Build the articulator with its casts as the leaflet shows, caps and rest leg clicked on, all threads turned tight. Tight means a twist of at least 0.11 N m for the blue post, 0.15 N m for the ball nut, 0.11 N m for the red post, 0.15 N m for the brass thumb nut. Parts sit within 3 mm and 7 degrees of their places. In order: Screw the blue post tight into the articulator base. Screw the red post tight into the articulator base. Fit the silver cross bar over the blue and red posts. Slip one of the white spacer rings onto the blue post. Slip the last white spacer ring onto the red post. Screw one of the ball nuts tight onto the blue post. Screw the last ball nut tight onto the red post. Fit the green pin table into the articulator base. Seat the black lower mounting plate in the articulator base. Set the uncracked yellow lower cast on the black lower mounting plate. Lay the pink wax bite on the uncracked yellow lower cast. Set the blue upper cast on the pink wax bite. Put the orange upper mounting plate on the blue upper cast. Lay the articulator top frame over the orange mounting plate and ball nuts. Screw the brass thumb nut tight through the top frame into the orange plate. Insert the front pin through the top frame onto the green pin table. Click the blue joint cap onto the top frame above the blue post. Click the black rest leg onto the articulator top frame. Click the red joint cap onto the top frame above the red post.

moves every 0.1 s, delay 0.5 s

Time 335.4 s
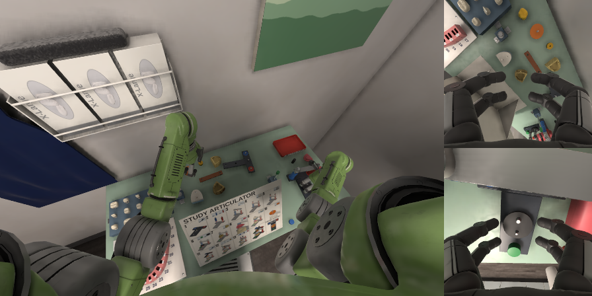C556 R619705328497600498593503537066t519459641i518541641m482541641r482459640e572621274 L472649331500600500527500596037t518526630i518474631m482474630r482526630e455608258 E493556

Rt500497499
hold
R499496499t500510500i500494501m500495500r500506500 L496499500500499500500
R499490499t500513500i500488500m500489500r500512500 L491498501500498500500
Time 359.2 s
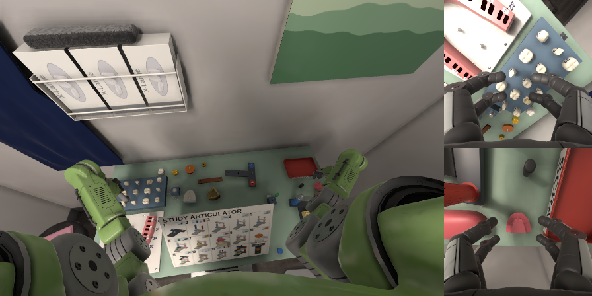C556 R635705331500600500484500599068t518458646i518542646m482542646r482458646e581622279 L386684308500600500431500572037t518526630i518474631m482474630r482526630e438624252 E493556

hold
hold
hold
Rt500506500i500494500m500494500r500506500
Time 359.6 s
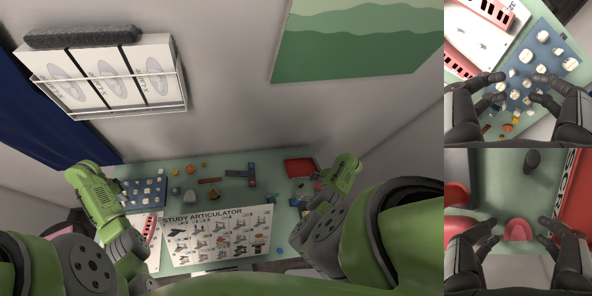C556 R635712331500600500484500599068t518458646i518542646m482542646r482458646e583622281 L386684308500600500431500572037t518526630i518474631m482474630r482526630e438624251 E493556

Rt500511500i500489500m500489500r500511500
Rt500512500i500488500m500488500r500512500
Rt500511500i500488500m500488500r500512500
Rt500501500i500499500m500498500r500502500
Rt500500499i500497500m500493499r500507499
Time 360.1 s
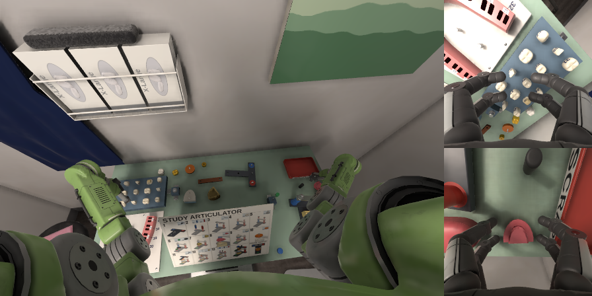C556 R635712331500600500484500599065t518459646i518541646m482541646r482459646e583622281 L386684308500600500431500572037t518526630i518474631m482474630r482526630e438624252 E493556

Rt500502499i500495499m500489498r500511498
hold
Rm500489498r500511498
hold
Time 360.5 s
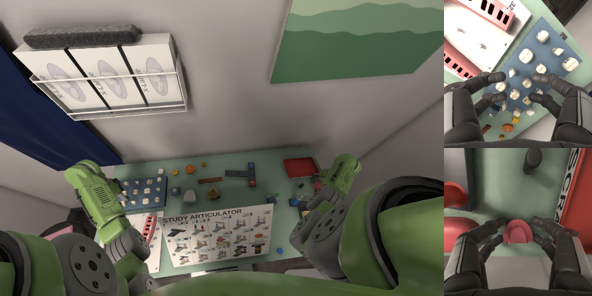C556 R635712331500600500484500599040t518472646i518528646m482534647r482465647e583622281 L386684308500600500431500572037t518526630i518474631m482474630r482526630e438624252 E493556

hold
hold
hold
hold
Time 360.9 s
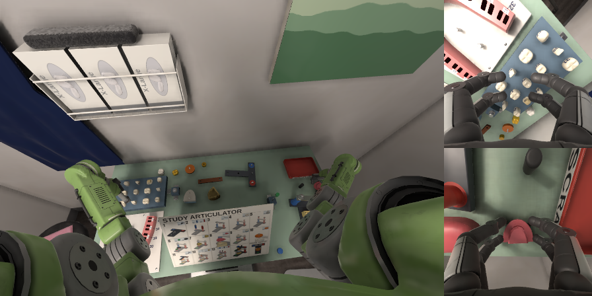C556 R635712331500600500484500599034t518474645i518524645m482534647r482465647e583622281 L386684308500600500431500572037t518526630i518474631m482474630r482526630e438624252 E493556

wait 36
R500496499
R500492499
R501484498500497500500
R503476497500493500500
R506470494500485500500
R511465491500475500500
R514462489500468500500
R516461488500465500500
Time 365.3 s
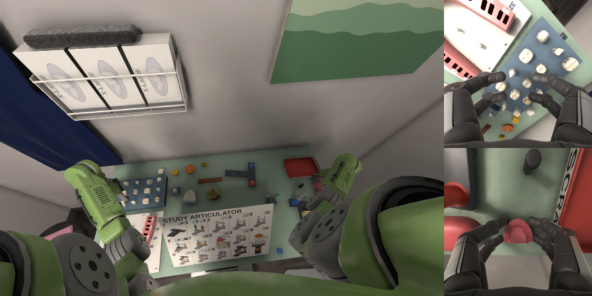C556 R635710331500600500484500599034t518474645i518524645m482534647r482465647e582622280 L386684308500600500431500572037t518526630i518474631m482474630r482526630e438624251 E493556

R516461487500464501500
R516461487499465501500
R515465489499468500500
R512470491500473500500
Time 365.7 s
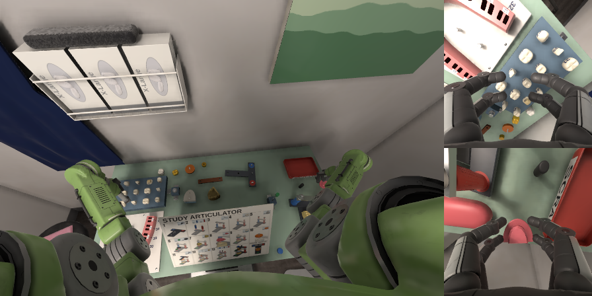C556 R639697328500600500458500591033t518474645i518524645m482534647r482465647e582620277 L386684308500600500431500572037t518526630i518474631m482474630r482526630e438624252 E493556

R508478492500480500500
R505486494500487500500
R503492497500493500500
hold
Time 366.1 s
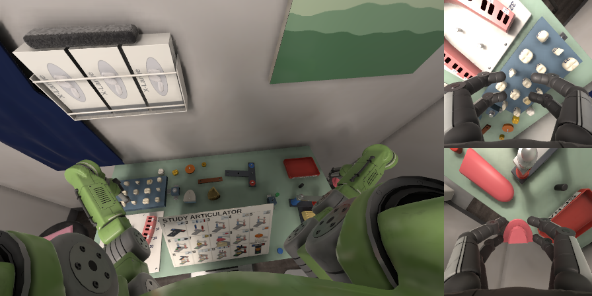C556 R645681324500600500419500559033t518474645i518524645m482534647r482465647e585616276 L386684308500600500431500572037t518526630i518474631m482474630r482526630e438624252 E493556

hold
R499499499
hold
hold
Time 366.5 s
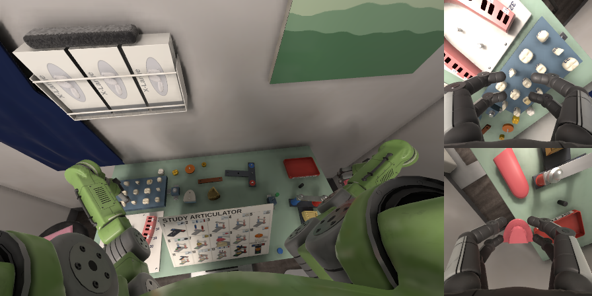C556 R649673321500600501406500535033t518474645i518524645m482534647r482465647e587614276 L386684308500600500431500572037t518526630i518474631m482474630r482526630e438624252 E493556

B499500501
B493504504
B482510511
B470516518
B460521525
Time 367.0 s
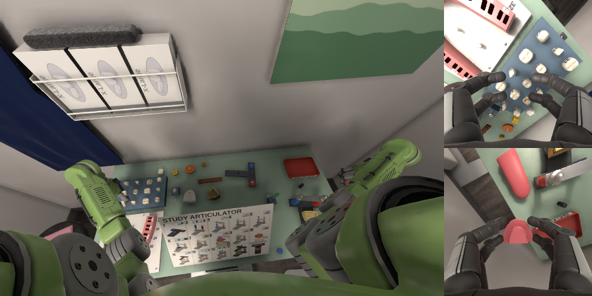C556 R649672321500600500406500534033t518474645i518524645m482534647r482465647e587614276 L386684308500600500431500572037t518526630i518474631m482474630r482526630e438624252 E493556

B452526530
B446529533
B442531535
B441531537
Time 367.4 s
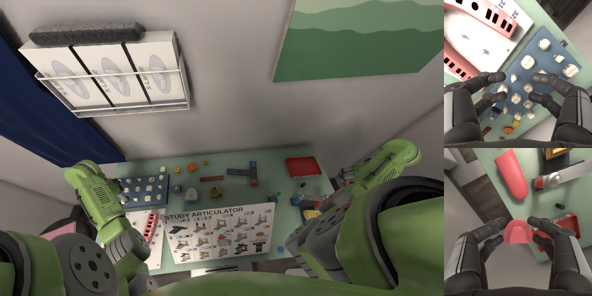C556 R648673319499600500406499534033t518474645i518524645m482534647r482465647e585614272 L385684306499600499431500572037t518526630i518474631m482474630r482526630e436623248 E493556

B443530536
B447528534
B453525529
B461521525
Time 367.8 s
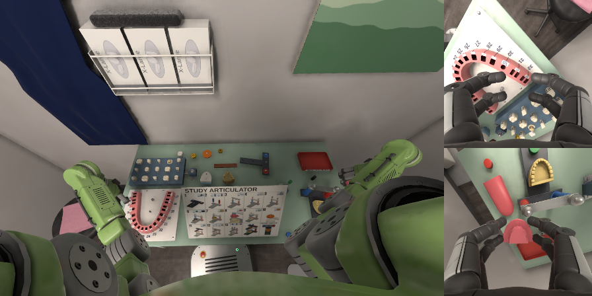C556 R649672321500600501406500535033t518474645i518524645m482534647r482465647e587614276 L386684308500600500431500572037t518526630i518474631m482474630r482526630e439624251 E493556

B471516518
B482510512
hold
hold
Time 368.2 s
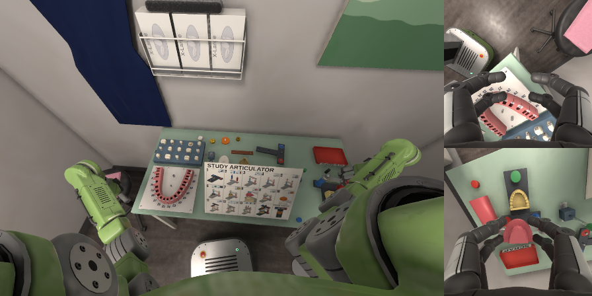C555 R649672322500600501406500534033t518474645i518524645m482534647r482465647e587614277 L386684309500600500431500572037t518526630i518474631m482474630r482526630e438624253 E493556

hold
hold
hold
hold
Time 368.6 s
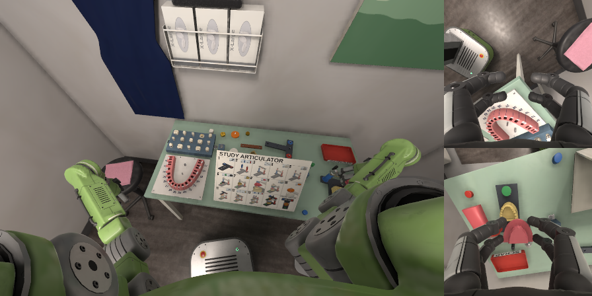C555 R649672322500600501406500535033t518474645i518524645m482534647r482465647e588614278 L386684310500600501431500572037t518526630i518474631m482474630r482526630e439624254 E493556

hold
hold
hold
hold
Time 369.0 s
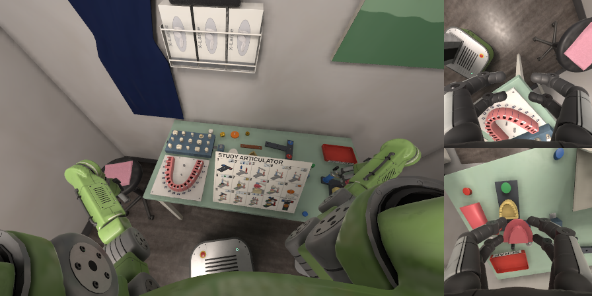C556 R649673321500600500406500534033t518474645i518524645m482534647r482465647e586614274 L385684308500600500431500572037t518526630i518474631m482474630r482526630e437624250 E493556

hold
hold
hold
R501504496
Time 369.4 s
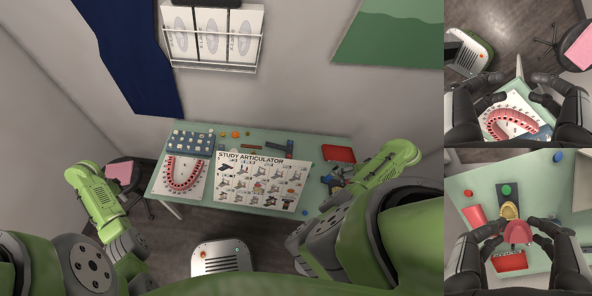C555 R649672321500600500406500535033t518474645i518524645m482534647r482465647e587614276 L386684309500600500431500572037t518526630i518474631m482474630r482526630e438624252 E493556

R503511496500499500500
R507522495
R511531494500498500500
R512537492500497499500
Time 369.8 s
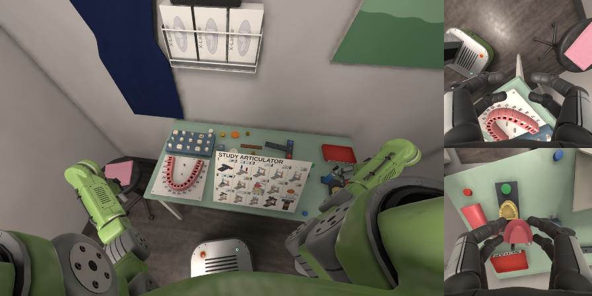C556 R649673321500600500406500535033t518474645i518524645m482534647r482465647e586614275 L386684308500600500431500572037t518526630i518474631m482474630r482526630e438624251 E493556

R511536491
R507527493500498499500
R504516496
R502506497
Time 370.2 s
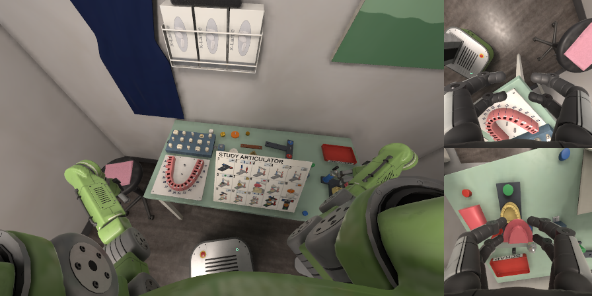C556 R652681319499600500406499533033t518474645i518524645m482534647r482465647e589616276 L386684309500600500431500572037t518526630i518474631m482474630r482526630e438624252 E493556

hold
R499499499
hold
hold
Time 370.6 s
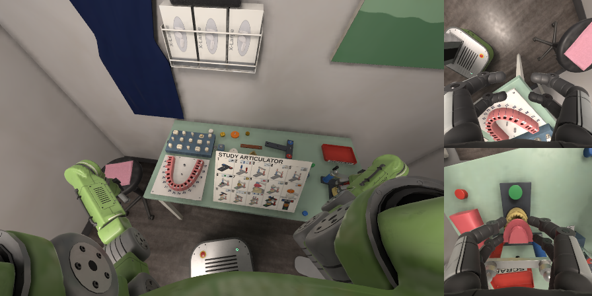C556 R655693317500600500405500530033t518474645i518524645m482534647r482465647e591618276 L386684308500600500431500572037t518526630i518474631m482474630r482526630e437624252 E493556

hold
hold
hold
hold
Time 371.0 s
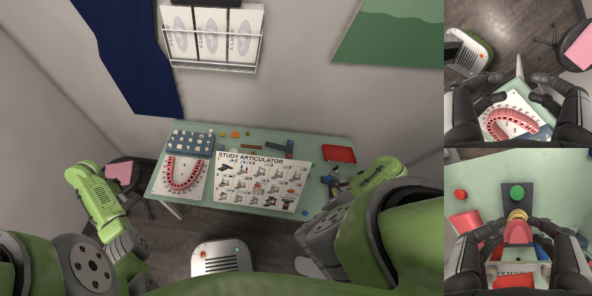C556 R656694317500600500405500530033t518474645i518524645m482534647r482465647e591619276 L386684308500600500431500572037t518526630i518474631m482474630r482526630e438624252 E493556

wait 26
R499501498
R499503498
R499505498
R500505499500499500500
R500505499
R499504499
R499505499
R499504499
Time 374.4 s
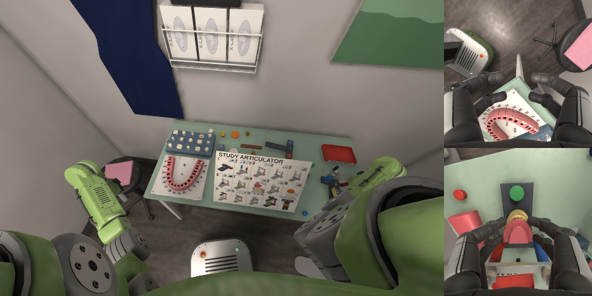C556 R655695317500600500405500530033t518474645i518524645m482534647r482465647e591619276 L386684308500600500431500572037t518526630i518474631m482474630r482526630e438624252 E493556

hold
Rm500489498
hold
hold
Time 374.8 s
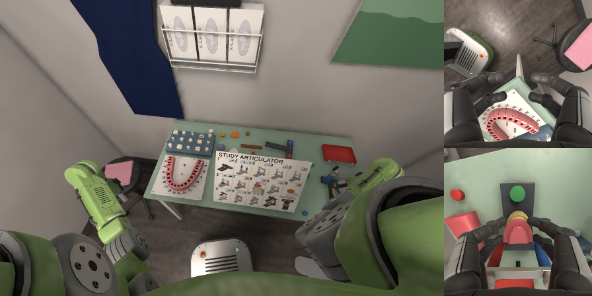C556 R655697317500600500404500529033t518474645i518524645m482534647r482466647e592619276 L386684308500600500431500572037t518526630i518474631m482474630r482526630e438624252 E493556

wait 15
R499500498
R498500498500501500500
hold
hold
R499500498
hold
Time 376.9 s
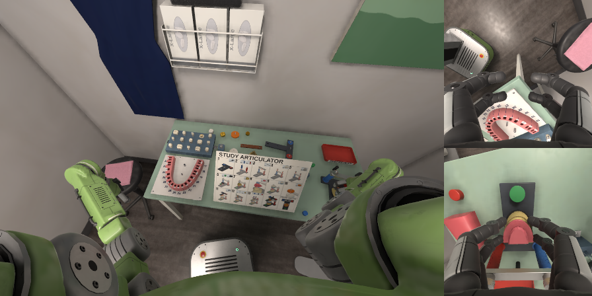C556 R656698317500600500404500529033t518474645i518524645m482534646r482466646e592620276 L386684309500600500431500572037t518526630i518474631m482474630r482526630e438624252 E493556

hold
hold
hold
hold
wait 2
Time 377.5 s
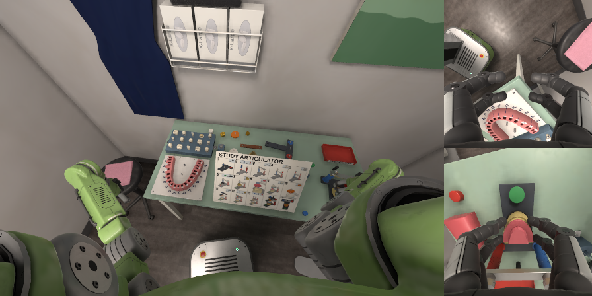C556 R655697316500600500405500530033t518474645i518524645m482534646r482466646e591620275 L386684308500600500431500572037t518526630i518474631m482474630r482526630e438624252 E493556

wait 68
R499499499t500496500i500504500m500494499r500506499
Rt500489501i500513501m500502500r500498500
Rt500484501i500519501m500509500r500492500
Rt500486501i500516501m500510500r500491500
R500498499r500492500
R500493499r500496500
R498487500i500502500m500501500r500499500
R491480505
R481475512500499501500
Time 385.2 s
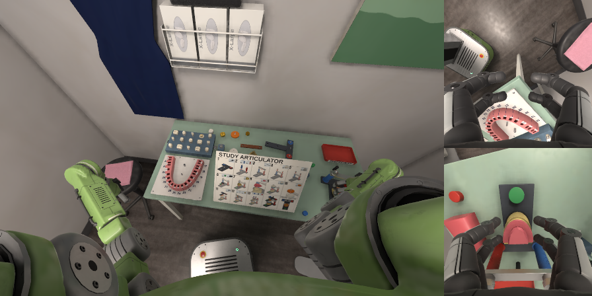C556 R655698316500600500405500530065t518459646i518540646m482540647r482459647e591620275 L386684308500600500431500572037t518526630i518474631m482474630r482526630e438624252 E493556

R468474522
R458476529500499502500
R452477532
R452477533501499502500
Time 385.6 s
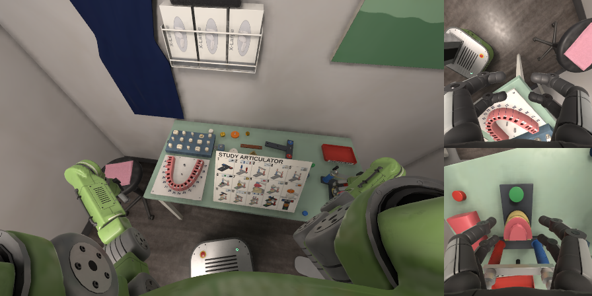C556 R654693317500600500405500530072t518456647i518544647m482544647r482456647e589619275 L386684308500600500431500572037t518526630i518474631m482474630r482526630e438624252 E493556

R451478532
R452478532500499502500
R451478533500499503500
R451478533
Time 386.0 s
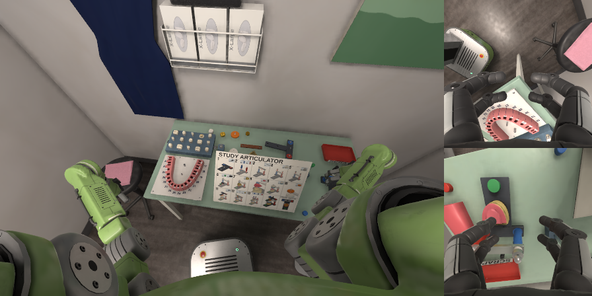C556 R638683328499600500404499529072t518456647i518544647m482544647r482456647e581619277 L386684308500600500431500572037t518526630i518474631m482474630r482526630e438624252 E493556

R450482532501499502500
R449488532501499502500
R447499529
R446508526500499502500
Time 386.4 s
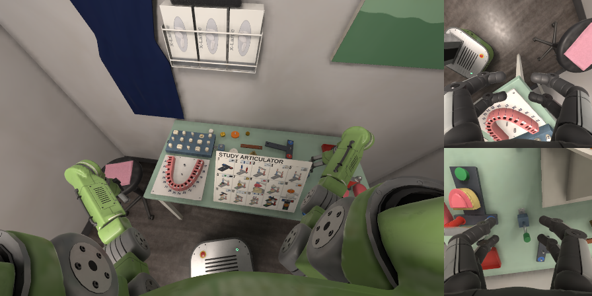C556 R619674342497600501404497528072t518456647i518544647m482544647r482456647e573616281 L386684308500600500431500572037t518526630i518474631m482474630r482526630e438624252 E493556

R445514522501499503500
R445517519
R444519518501499502500
R444519518501499502500
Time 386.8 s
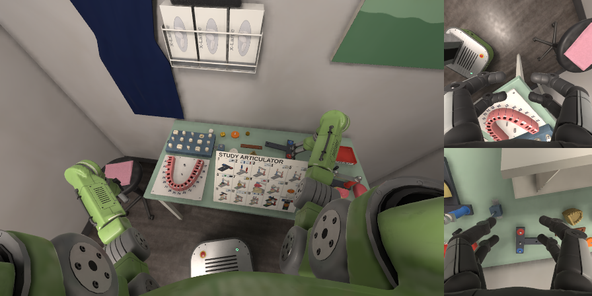C556 R597669356496600501404496527072t518456647i518544647m482544647r482456647e567612285 L386684308500600500431500572037t518526630i518474631m482474630r482526630e438624251 E493556

R444518518501499502500e483506512 Le499499501
R445518518501499502500
R444518518
R444517518501499502500
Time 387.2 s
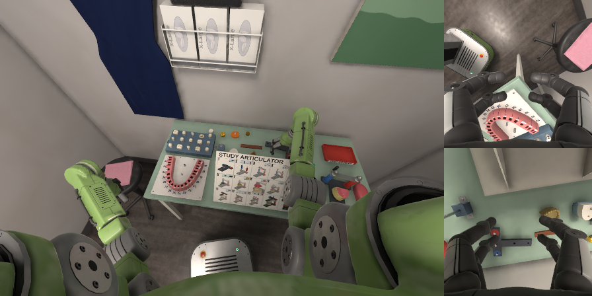C556 R574676365493600501404493526072t518456647i518544647m482544647r482456647e559614289 L386684308500600500431500572037t518526630i518474631m482474630r482526630e438624251 E493556

R445517518
R447517517501499502500
R453515515
R462512512502500502500
